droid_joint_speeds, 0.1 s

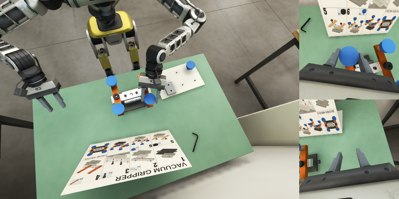R joints 62 72 -56 118 -117 74 42, 491 -318 187, 58 2 -82, 4 -100 0, 43. L joints 76 34 -75 98 -123 68 39, 568 78 162, 54 -26 -80, -43 -90 0, 55. Torso joints 414. Base. Camera 758 -6 762, -30 13 -94, 30 95 4

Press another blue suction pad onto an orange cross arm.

[0.00, 0.00, 0.00, 0.00, 0.00, 0.00, 0.00, 0.60, -0.05, 0.00, -0.02, -0.01, -0.05, -0.04, 0.01, 0.59, 0.000, 0.000, 0.000, 0.00]
